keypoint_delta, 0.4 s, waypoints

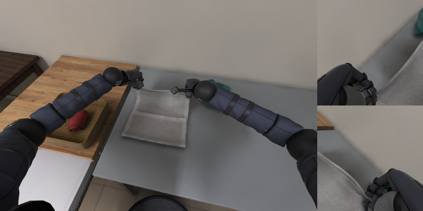R 146 539 488, 0 98 18, 1 -18 98, 0, tips 17 44 122, 21 60 125, 4 58 124, -12 55 122, -28 57 110. L -102 538 543, 7 98 17, -40 18 -90, 0, tips 16 -43 122, 21 -57 125, 4 -57 125, -12 -53 122, -28 -55 110. Base. Head 4 52. Camera 1447, 0 79 62, 100 0 0

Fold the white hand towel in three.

R494489459499498515498496514t500507497i500492497m500497499r500499500l500499500 L490489460506498513507496512t500490496i500507497m501503499r500500500l500500500 B500500500 E500499
